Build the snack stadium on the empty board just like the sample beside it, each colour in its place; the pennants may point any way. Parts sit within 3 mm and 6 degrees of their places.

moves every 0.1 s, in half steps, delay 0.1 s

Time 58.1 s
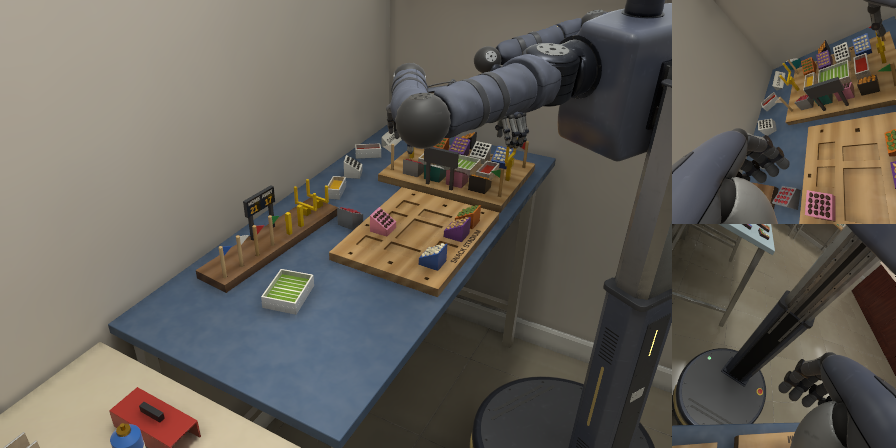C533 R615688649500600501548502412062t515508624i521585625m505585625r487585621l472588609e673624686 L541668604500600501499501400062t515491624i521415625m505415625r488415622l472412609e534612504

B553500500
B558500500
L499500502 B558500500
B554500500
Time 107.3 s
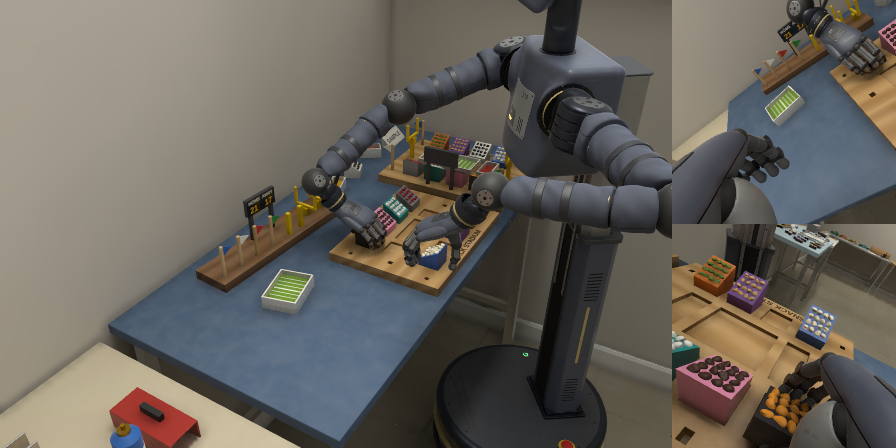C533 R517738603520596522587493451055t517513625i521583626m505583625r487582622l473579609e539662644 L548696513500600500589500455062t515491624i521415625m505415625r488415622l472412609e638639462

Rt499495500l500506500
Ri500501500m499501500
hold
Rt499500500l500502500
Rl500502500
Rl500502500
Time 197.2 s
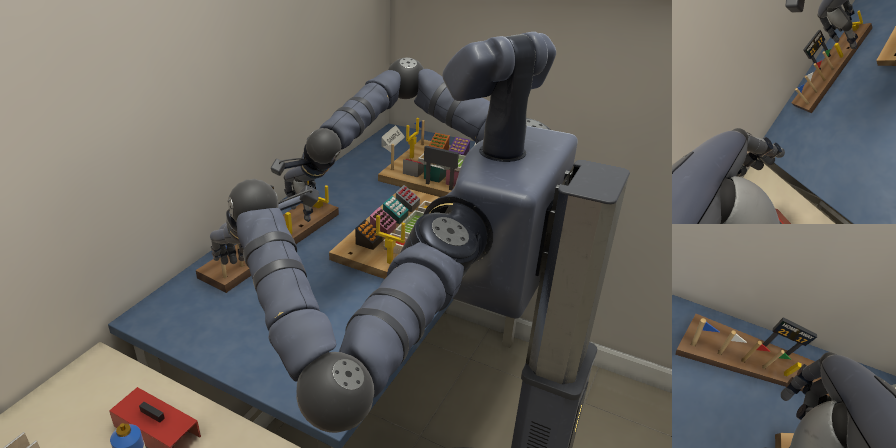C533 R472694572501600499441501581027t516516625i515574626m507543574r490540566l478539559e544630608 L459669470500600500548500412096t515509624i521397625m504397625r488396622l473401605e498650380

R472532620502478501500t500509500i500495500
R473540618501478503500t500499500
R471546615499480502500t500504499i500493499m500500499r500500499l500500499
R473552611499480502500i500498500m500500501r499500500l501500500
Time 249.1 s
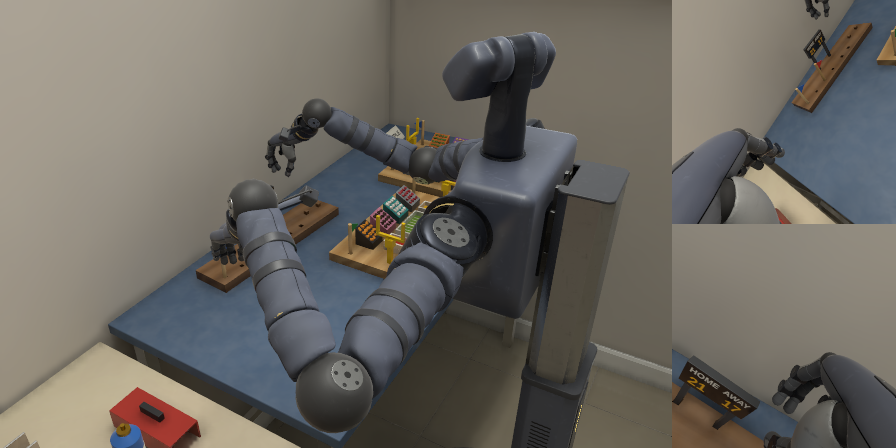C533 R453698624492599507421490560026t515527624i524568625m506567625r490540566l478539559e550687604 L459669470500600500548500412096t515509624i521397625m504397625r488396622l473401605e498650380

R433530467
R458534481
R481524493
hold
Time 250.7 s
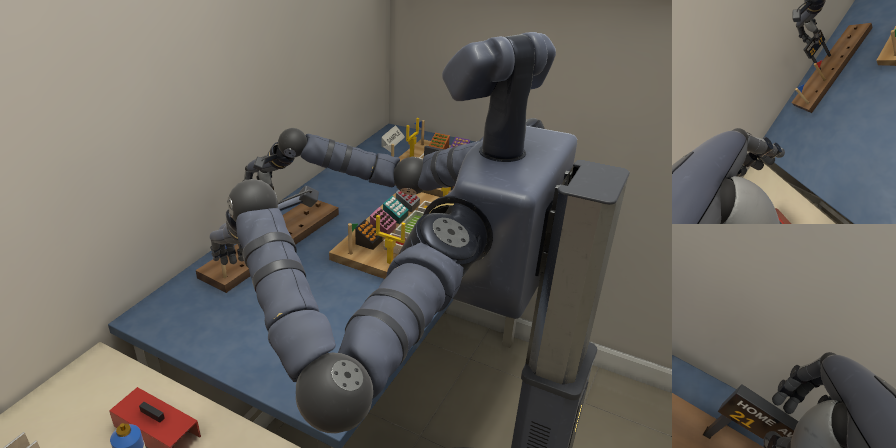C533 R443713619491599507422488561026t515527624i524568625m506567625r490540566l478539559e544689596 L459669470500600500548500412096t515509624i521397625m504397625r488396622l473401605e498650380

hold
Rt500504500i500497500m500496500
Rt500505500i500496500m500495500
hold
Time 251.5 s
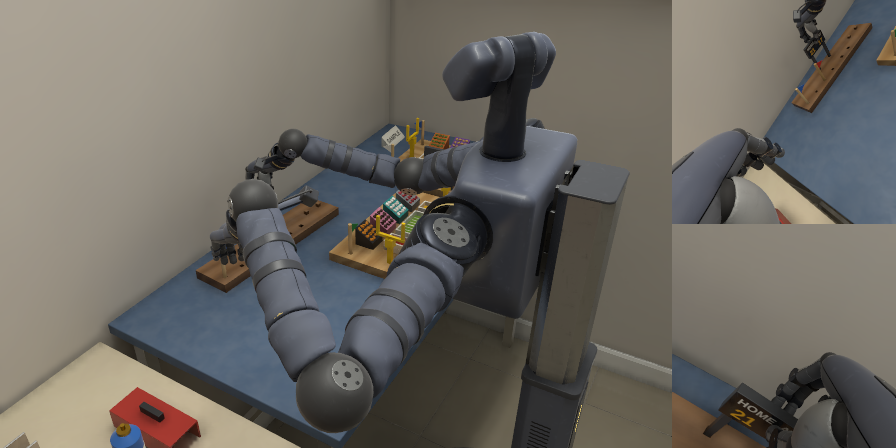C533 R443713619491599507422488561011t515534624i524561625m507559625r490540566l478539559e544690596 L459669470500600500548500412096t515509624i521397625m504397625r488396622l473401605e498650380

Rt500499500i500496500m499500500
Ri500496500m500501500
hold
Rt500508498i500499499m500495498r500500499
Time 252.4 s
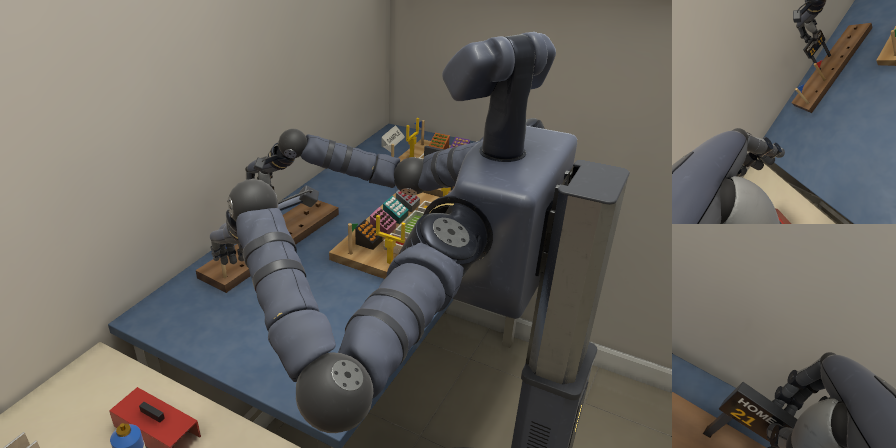C533 R443713619491599507422489561007t515536624i524558625m506558625r491540562l479539556e544690596 L459669470500600500548500412096t515509624i521397625m504397625r488396622l473401605e498650380

Rr500500497l500500498
hold
Rr500500497l500501498
R500496500
R500476500r499501498l500501498
R503456499
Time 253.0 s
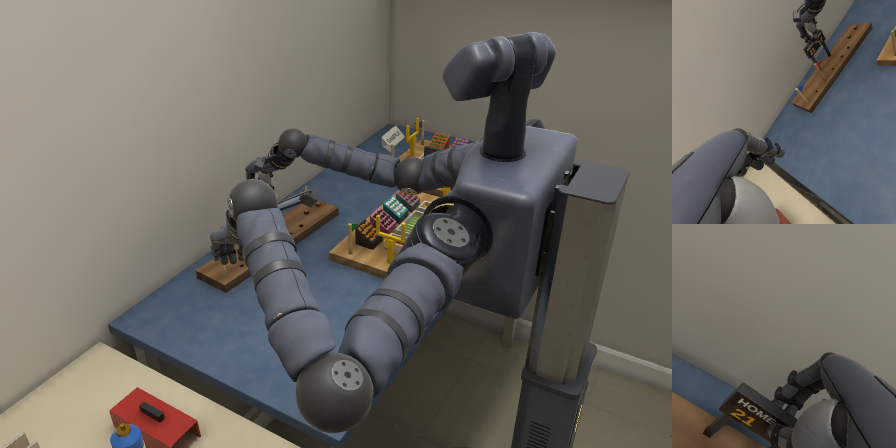C533 R443711619491599507422489562007t515535624i524558625m506557625r490540558l479540553e544689597 L459669470500600500548500412096t515509624i521397625m504397625r488396622l473401605e498650380

R518448502
R542450509500498500500r500501499l500501499
R571458515e551508542
R595468519500496500500
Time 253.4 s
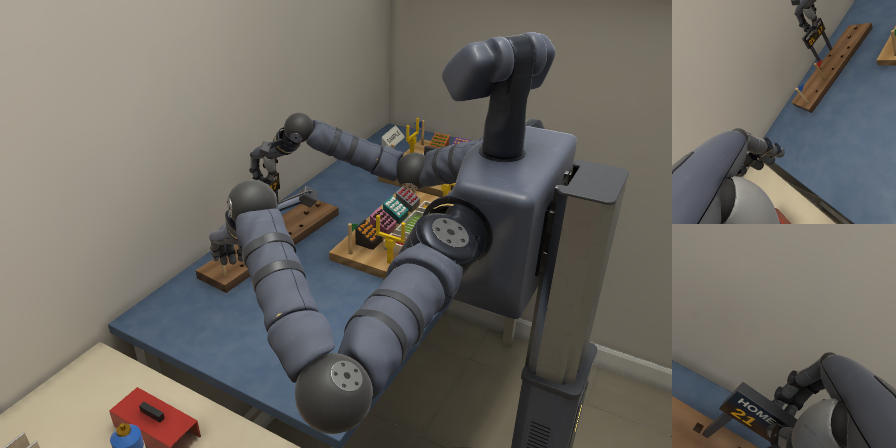C533 R454700621490599507421488561007t515535624i524558625m506557625r490541557l478542551e549688602 L459669470500600500548500412096t515509624i521397625m504397625r488396622l473401605e498650380

R609478522r500501499
R615486522501496498500
R616490520499496497500
R616494520499496497500
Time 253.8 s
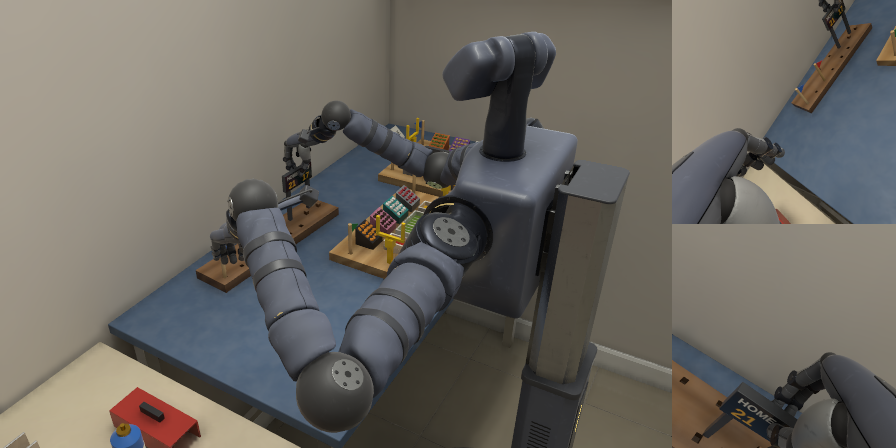C533 R479696626490599507420488558007t515535624i524558625m506557625r490542556l478542551e569694611 L459669470500600500548500412096t515509624i521397625m504397625r488396622l473401605e498650380

R617498523498496499500
R617504523498496499500
R615508522499496497500
R613512522501496498500
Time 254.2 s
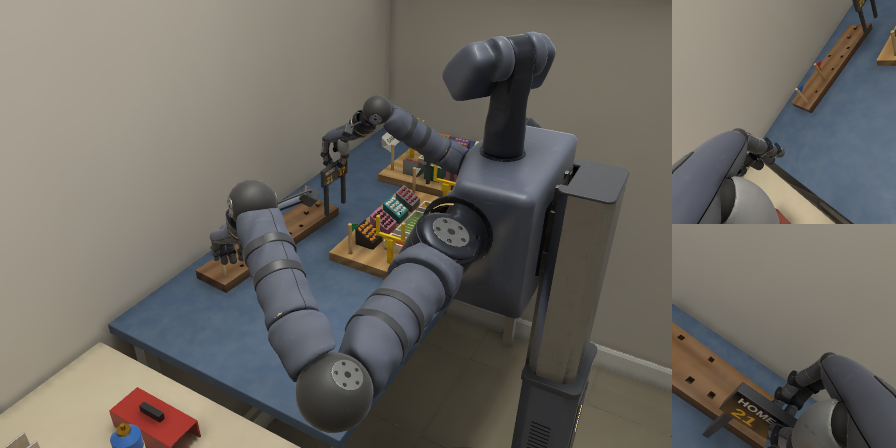C533 R504697631490599507418488556007t515535624i524558625m506557625r490542556l478542551e594695616 L459669470500600500548500412096t515509624i521397625m504397625r488396622l473401605e498650380

R602518518500496500500
R586522514498496499500
R564528512e584484490
R540532508e559490489
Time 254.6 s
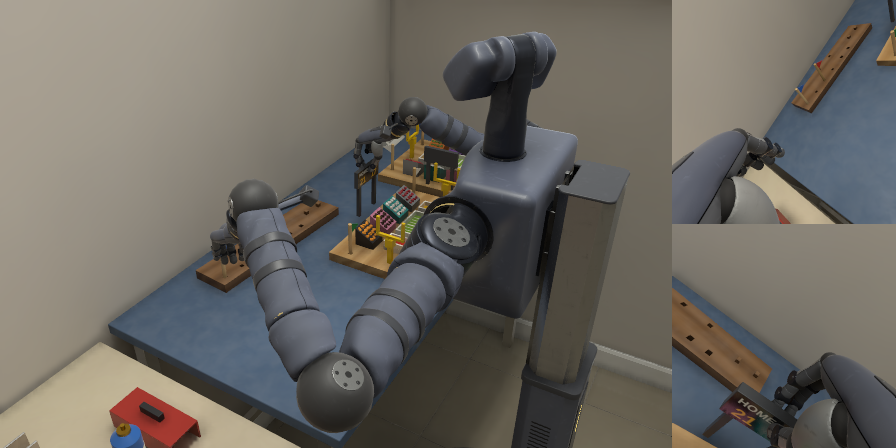C533 R521703634490599506417488554007t515535624i524558625m506557625r490542556l478542551e617693615 L459669470500600500548500412096t515509624i521397625m504397625r488396622l473401605e498650380

R518522504501500498500
hold
hold
hold
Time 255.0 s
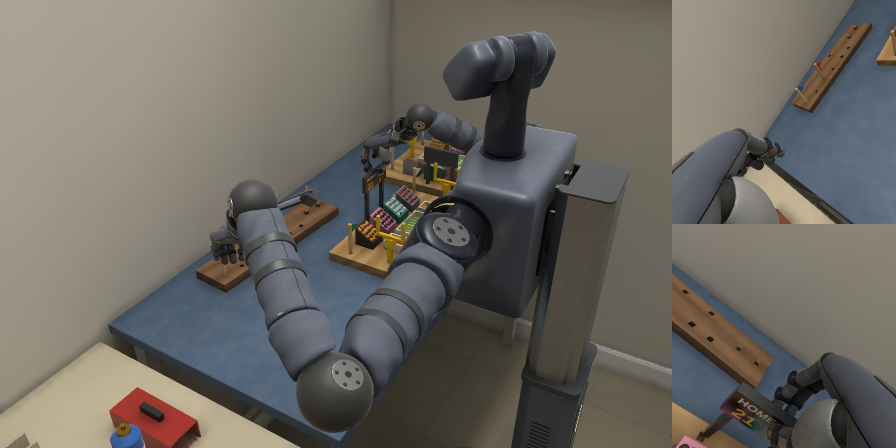C533 R522705634491599506417489554007t515535624i524558625m506557625r490542556l478542551e621692614 L459669470500600500548500412096t515509624i521397625m504397625r488396622l473401605e498650380

R503504499498498499500
R502508501
R500510500498498499500
R498510499496496501500
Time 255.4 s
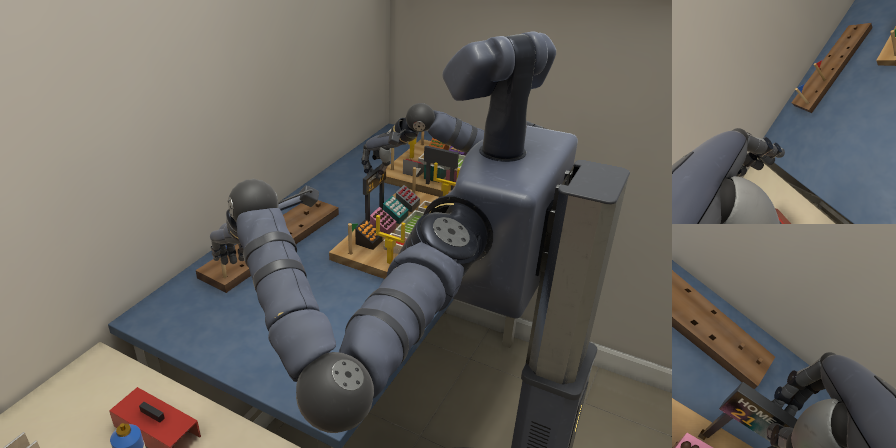C533 R523706634491599505416490553007t515535624i524558625m506557625r490542556l478542551e621693614 L459669470500600500548500412096t515509624i521397625m504397625r488396622l473401605e498650380

hold
hold
hold
R500502500
R501504498503500499500i498492497r500501499
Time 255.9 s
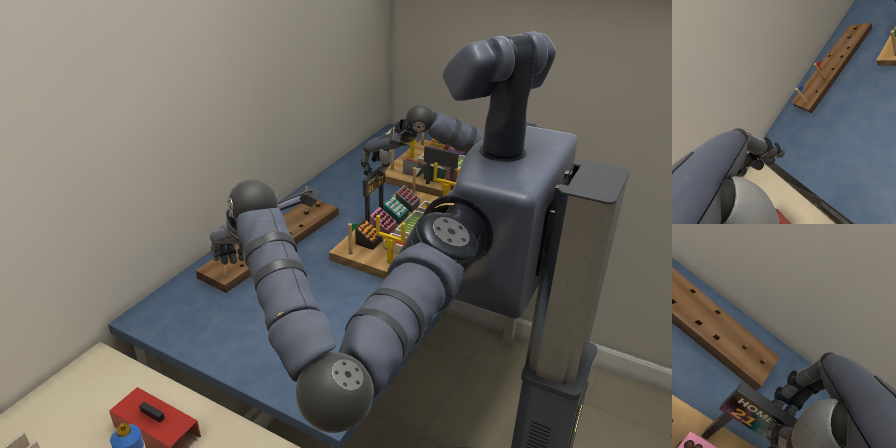C533 R522707634491599503415490552007t515535624i524558625m506557625r490542556l478542551e622693613 L459669470500600500548500412096t515509624i521397625m504397625r488396622l473401605e498650380

R501506498
R500506500
R500508500
R500508500
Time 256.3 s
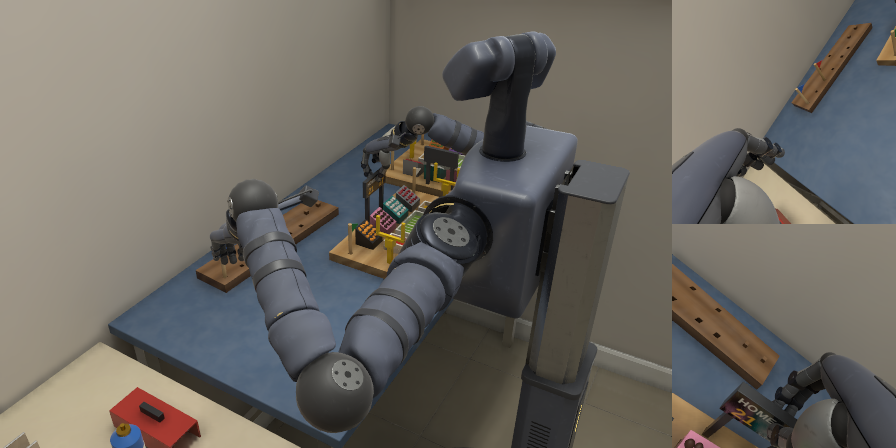C533 R522709634491600504415490552007t515535624i523558625m506557625r490543556l478542551e622693613 L459669470500600500548500412096t515509624i521397625m504397625r488396622l473401605e498650380

R500510500
R498510499
R498510499
R500508500
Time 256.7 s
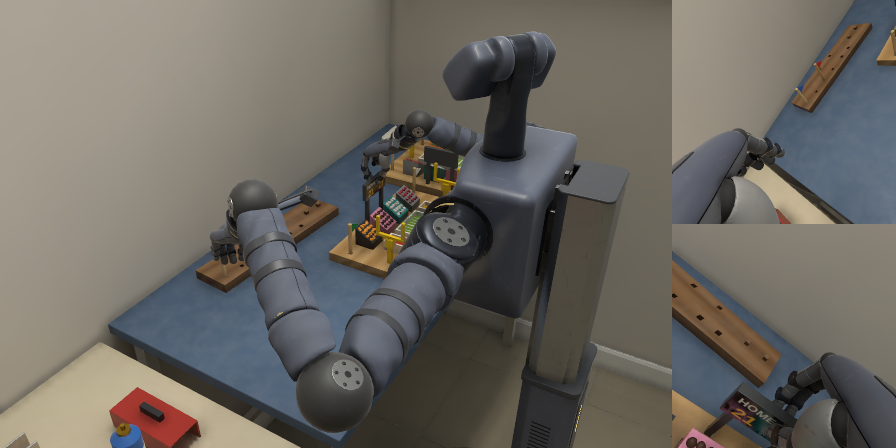C533 R522711634491600504415490552007t515535624i523558625m506557625r490543556l478542551e622694612 L459669470500600500548500412096t515509624i521397625m504397625r488396622l473401605e498650380

R501510498
R501510498
R500508500
hold
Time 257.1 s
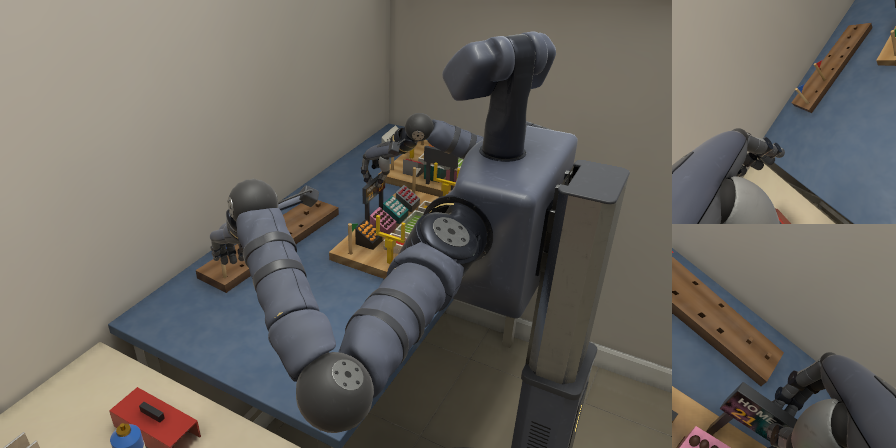C533 R522713634491600504415490552007t515535624i523558625m506557625r490543556l478542551e623695612 L459669470500600500548500412096t515509624i521397625m504397625r488396622l473401605e498650380

hold
Rt501511496i499494498m500494497
Rt500504499i500498499m500498499
Rt500499500i500501500m500501500
Rt500498500i500503500m500502500
Rt500497500i500504500m500504500
hold
Ri500501500r500500501
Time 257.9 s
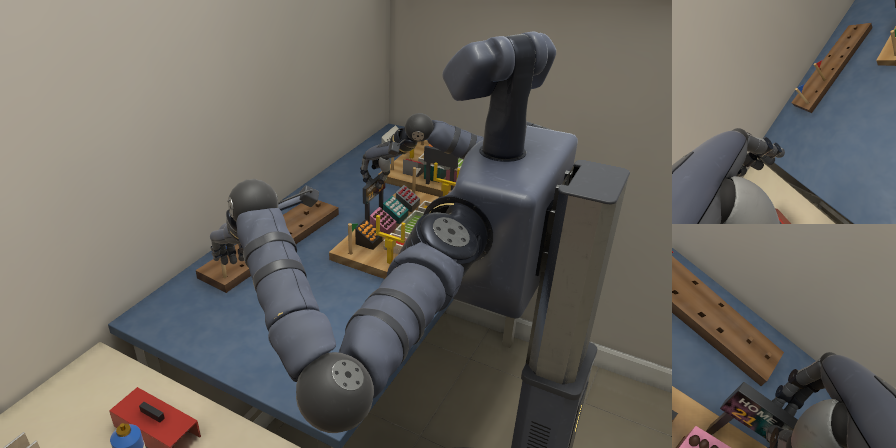C533 R522713634491600504415490552015t515532624i524561625m506561625r490543556l478542551e623695612 L459669470500600500548500412096t515509624i521397625m504397625r488396622l473401605e498650380

Ri500501500m500502500r500499502l500500503
Rr500498506l500499504
Rr500499504l500499503
Rr500499507l501498505
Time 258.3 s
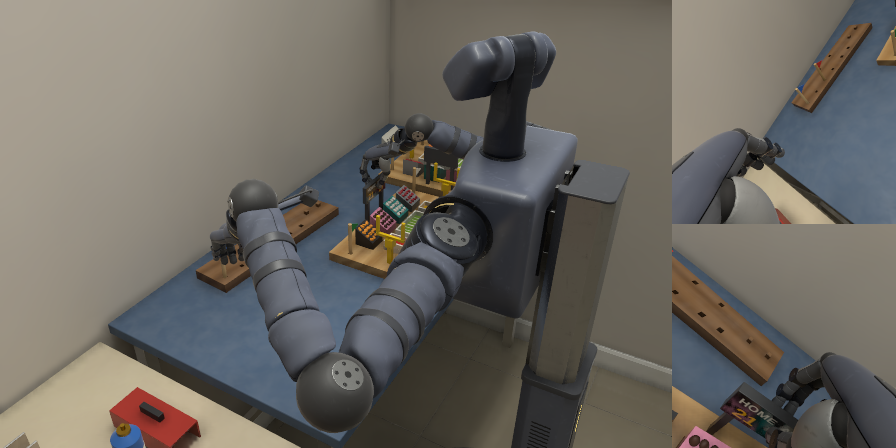C533 R522713634491600504415490552016t515531624i524562625m506563625r490541560l478541555e623695612 L459669470500600500548500412096t515509624i521397625m504397625r488396622l473401605e498650380

hold
Rr500499504l500500502
Rl500500502
Rr500500501
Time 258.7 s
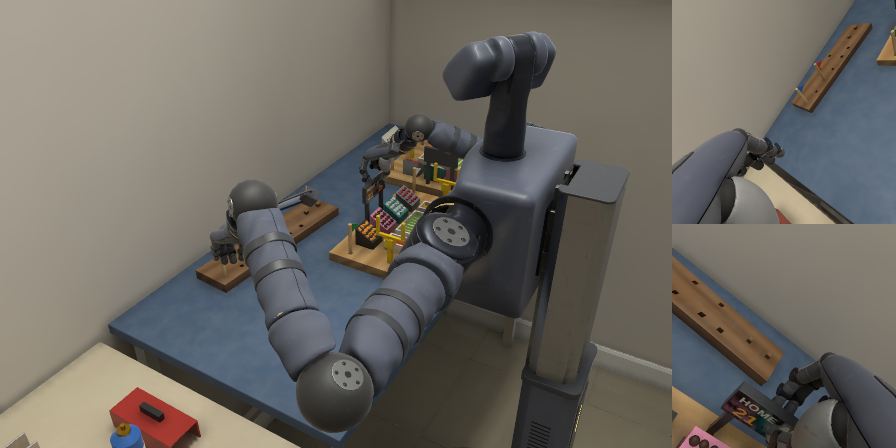C533 R522713634491600504415490552016t515531624i524562625m506563625r490540565l478540558e623695612 L459669470500600500548500412096t515509624i521397625m504397625r488396622l473401605e498650380

hold
hold
R497480497
R488448493t500499500i500501500
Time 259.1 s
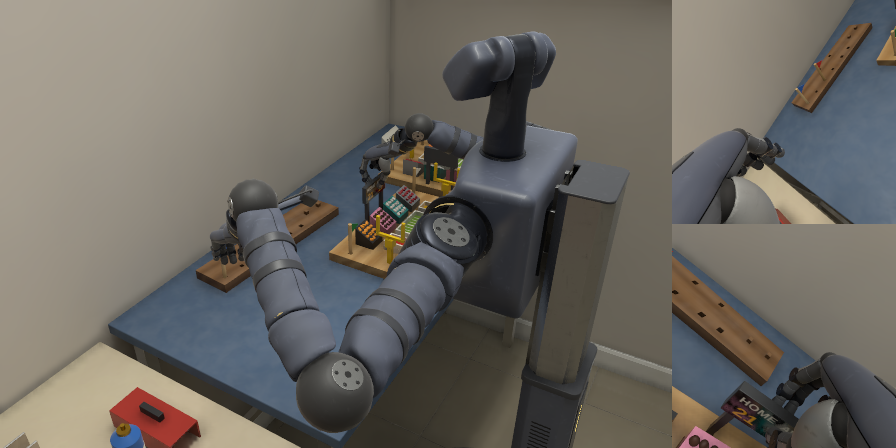C533 R522711633491600504415490552016t515531624i524562625m506563625r490540566l479540559e622695612 L459669470500600500548500412096t515509624i521397625m504397625r488396622l473401605e498650380

R458440481
R421454461499502497500
R393472449498504495500
R384482444498506495500
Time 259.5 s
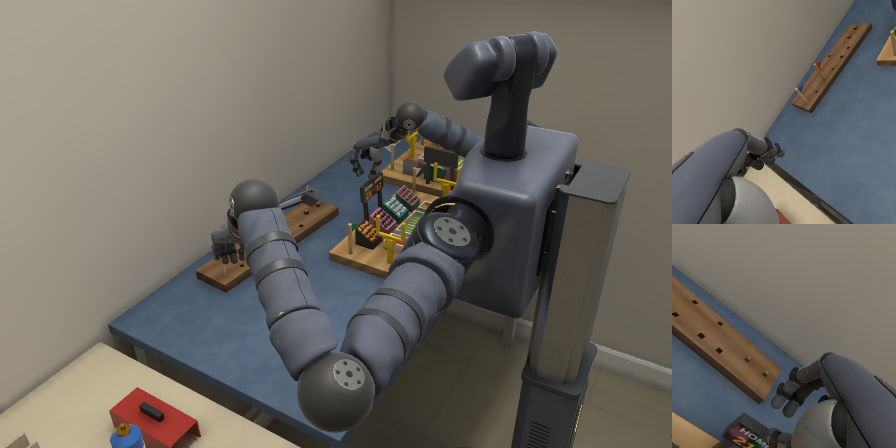C533 R507701626493600503416492553018t515530624i524563625m506563625r490540566l479540559e601695616 L459669470500600500548500412096t515509624i521397625m504397625r488396622l473401605e498650380

R382492443499506497500
R385498442499504497500
R387502442499504497500
R386506444499506497500
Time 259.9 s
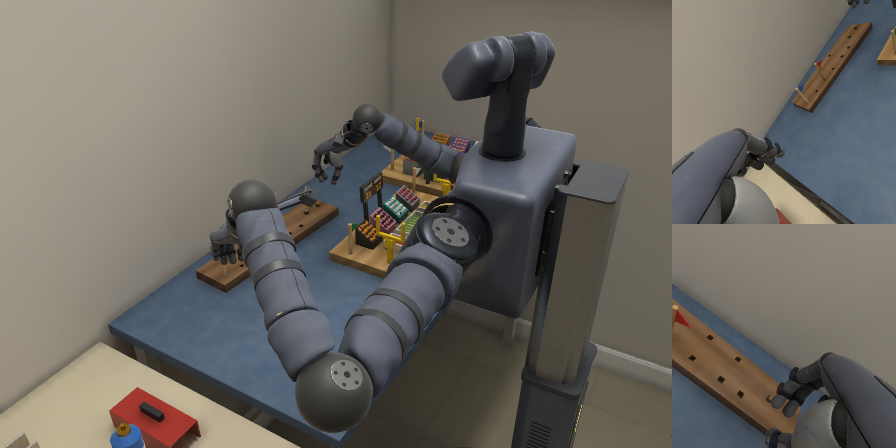C533 R484701615496600502417495556018t515530624i524563625m506563625r490540566l479540559e571696610 L459669470500600500548500412096t515509624i521397625m504397625r488396622l473401605e498650380

R384514444499504497500
R384520444499504497500
R394526447498504499500
R406532454498504499500
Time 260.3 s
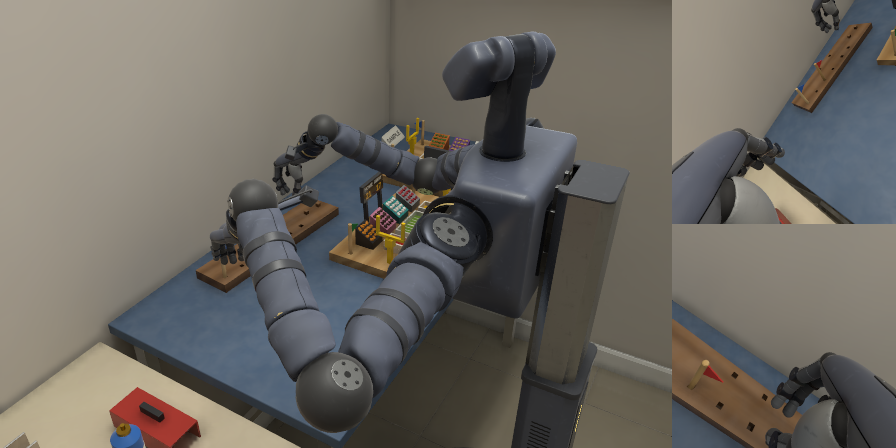C533 R459704602499600501419499559018t515530624i524563625m506563625r490540566l479540559e548692599 L459669470500600500548500412096t515509624i521397625m504397625r488396622l473401605e498650380

R429538466498504499500
R452544479
R476534489
R492518497
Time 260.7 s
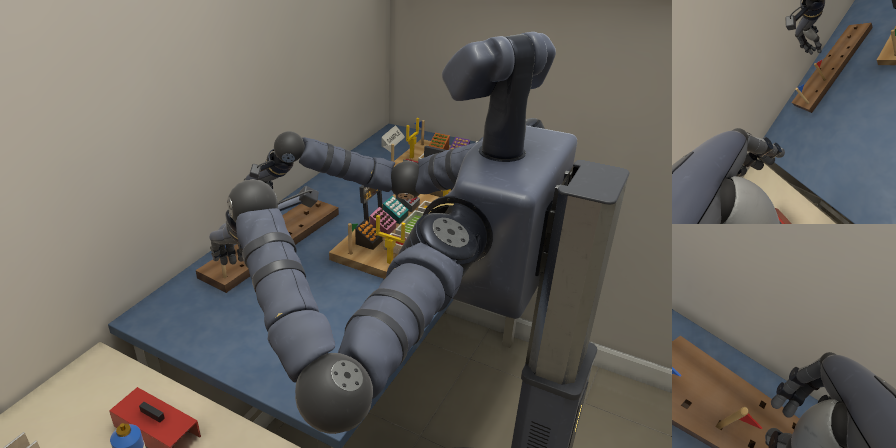C533 R445712595500600500421500561018t515530624i524563625m506563625r490540566l479540559e540690591 L459669470500600500548500412096t515509624i521397625m504397625r488396622l473401605e498650380

hold
R502500501
hold
hold
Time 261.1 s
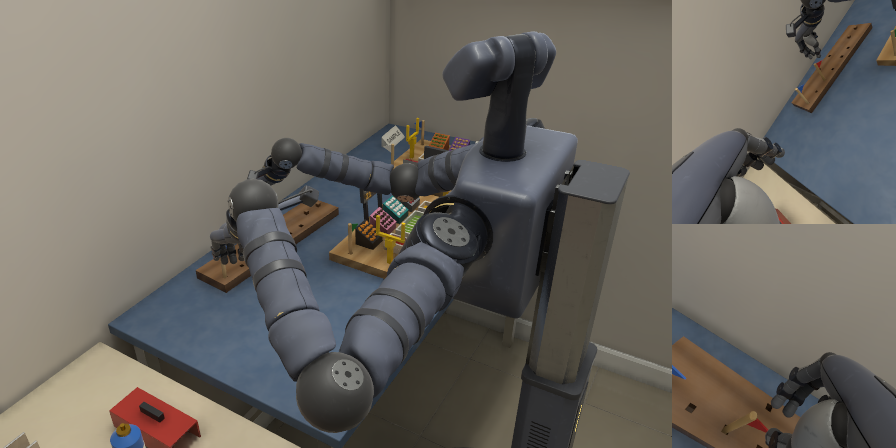C533 R445713595500600500421500561018t515530624i524563625m506563625r490540566l479540559e540691590 L459669470500600500548500412096t515509624i521397625m504397625r488396622l473401605e498650380

R501514503498500499500
R503528503
R504534501
R502532501
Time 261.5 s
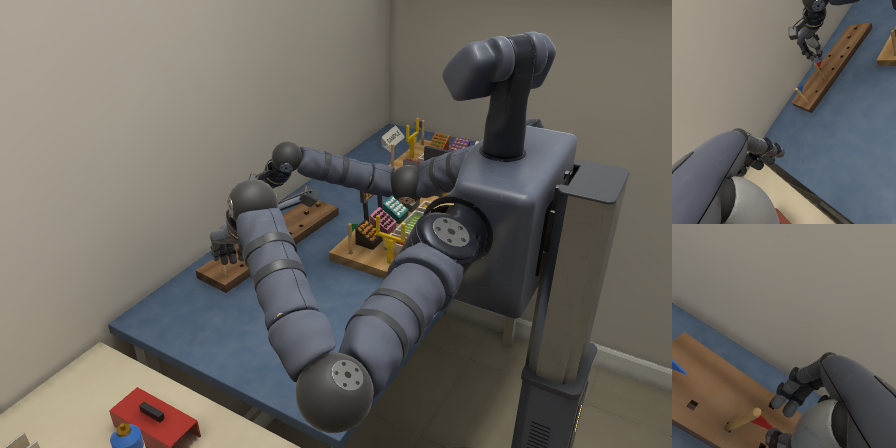C533 R445719595500600499421500561018t515530624i524563625m506563625r490540566l479540559e542693590 L459669470500600500548500412096t515509624i521397625m504397625r488396622l473401605e498650380

R500526500
R500518500
R500510500
hold
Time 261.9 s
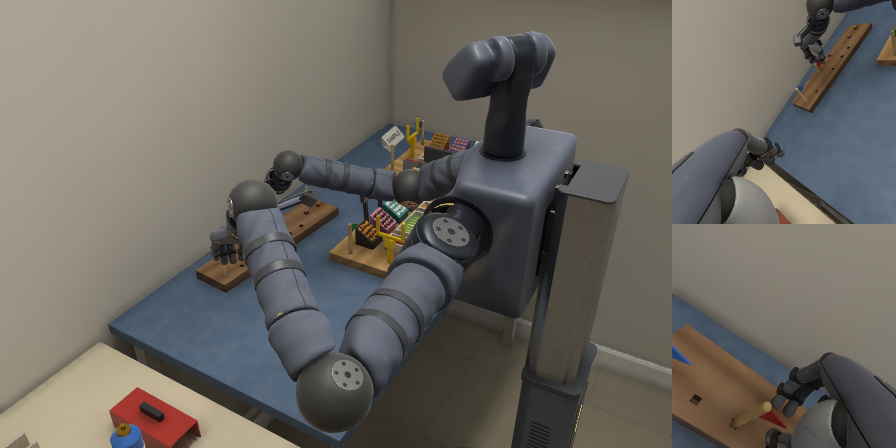C533 R445722596500600500421500561018t515530624i524563625m506563625r490540566l479540559e543695589 L459669470500600500548500412096t515509624i521397625m504397625r488396622l473401605e498650380

hold
Rt500504500i500497500m500496500
Rt500505500
Rt500505500i500496500m500495500
Rt500505500i500496500m500495500
